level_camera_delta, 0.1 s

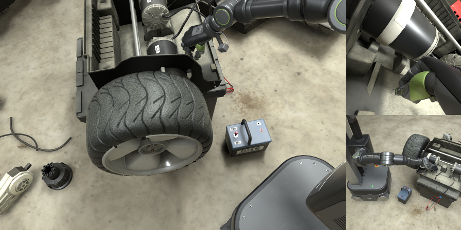R -1 721 611, 4 100 2, -97 3 25, 0, tips 17 41 113, 20 60 112, 7 50 70, -12 46 63, -26 44 58. Camera 1119, -9 88 47, 99 10 0

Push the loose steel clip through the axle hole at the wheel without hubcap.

R504498500502512510501t499499500i499502501m500500500r500500500l500500500
